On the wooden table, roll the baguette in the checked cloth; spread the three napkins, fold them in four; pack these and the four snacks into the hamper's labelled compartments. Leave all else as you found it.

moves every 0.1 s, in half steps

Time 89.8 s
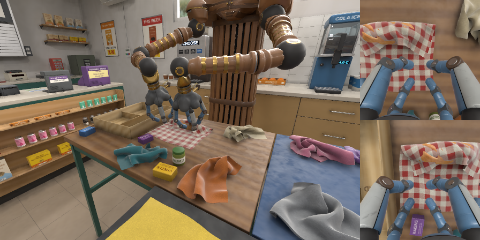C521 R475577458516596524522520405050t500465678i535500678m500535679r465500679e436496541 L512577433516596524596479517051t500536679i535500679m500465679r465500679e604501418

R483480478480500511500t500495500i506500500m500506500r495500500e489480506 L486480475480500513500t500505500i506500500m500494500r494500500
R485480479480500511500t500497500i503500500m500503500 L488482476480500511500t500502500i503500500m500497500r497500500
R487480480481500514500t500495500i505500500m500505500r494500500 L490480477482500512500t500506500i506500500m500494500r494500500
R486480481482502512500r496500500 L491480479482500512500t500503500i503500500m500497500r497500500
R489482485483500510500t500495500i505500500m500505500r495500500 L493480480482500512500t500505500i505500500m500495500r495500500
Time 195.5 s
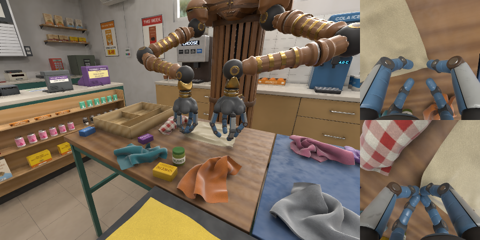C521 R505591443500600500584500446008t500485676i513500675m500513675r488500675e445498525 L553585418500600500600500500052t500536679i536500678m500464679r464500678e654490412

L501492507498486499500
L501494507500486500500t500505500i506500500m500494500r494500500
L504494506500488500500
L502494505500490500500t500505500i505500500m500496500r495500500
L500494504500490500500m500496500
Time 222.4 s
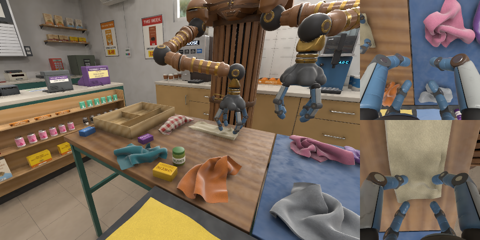C521 R566591450500600500599500516083t500448679i552500679m500552679r448500679e475498496 L605553394500600500598500519070t500545679i545500679m500455679r456500679e701460428

R499522502
R500516504
R500512504
R499508502
R499504502
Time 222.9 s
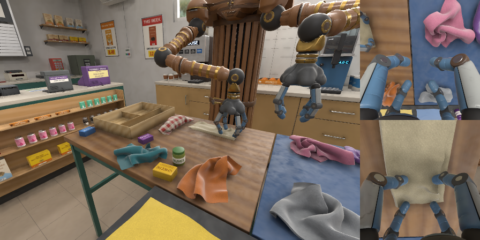C521 R566595449500600500599500516083t500449679i552500679m500552679r449499679e476501497 L605553394500600500598500519070t500545679i545500679m500455679r456500679e701460428

hold
Rr499501500
Ri500500499
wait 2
Rt500503499i497500500m500496499r502501500
Rt500509498i489500498m500488497r511501498
R497502503t500514496i481500495m500480494r519500495
Rt500514496i481500494m500480494r520500494
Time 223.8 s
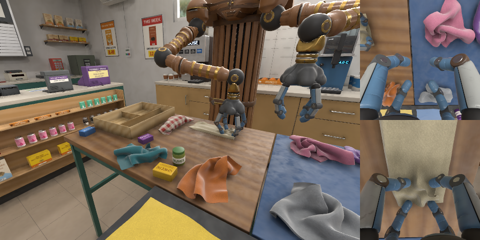C521 R565596449500600500599500516058t500460676i538500675m500537675r461500675e476501497 L605553394500600500598500519070t500545679i545500679m500455679r456500679e701460428

R499500504t500511497i486500496m500486496r514500496
Rt500504500i496500500m500496500r504500500
R499498504t500500501i501500502m500502502r499500502
R497498503t500495503i507500504m500508504r493500504
Rt500491503i512500504m500513504r488500504
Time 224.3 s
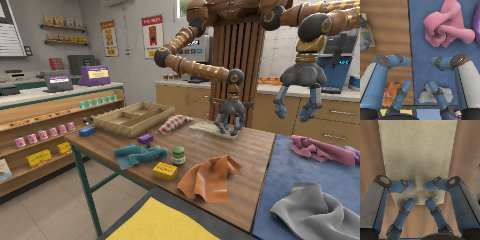C521 R565596450500600500599500516050t500464676i534500676m500534676r466500676e476501497 L605553394500600500598500519070t500545679i545500679m500455679r456500679e701460429

Rt500491503i512500504m500513504r488500504
Rt500491502r490500502
Rt500493502i507500502r492500502
Rt500501500i499500500m500497499r501500500
Rt500508498i490500497m500489497r511500497
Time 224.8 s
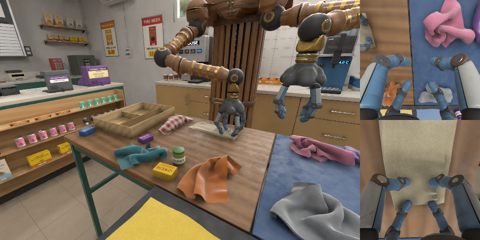C521 R565596450500600500599500516066t500457678i542500678m500542678r458500678e475501497 L605553394500600500598500519070t500545679i545500679m500455679r456500679e701460428

Rt500514496i482500494m500482494r519500494
R499502504t500514495i480500493m500481493r520500493
Rt500508498i490500497m500490497r510500497
Ri498500500m500498500r502500500
Rt500498502i504500503m500504503r496500503
